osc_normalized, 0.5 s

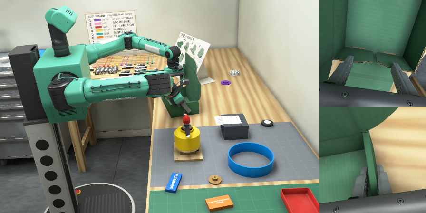R 645 -3 34, 55 3 -84, 6 -100 0, 16. L 615 220 82, 1 1 -100, -100 -7 -1, 71. Base. Camera 347 -1496 809, 9 89 -44, 99 -13 -7

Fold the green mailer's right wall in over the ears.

[0.006, -0.021, 0.010, 0.000, 0.000, 0.000, 1.00, 0.000, 0.000, 0.000, 0.000, 0.000, 0.000, -0.31, 0.000, 0.000, 0.000]
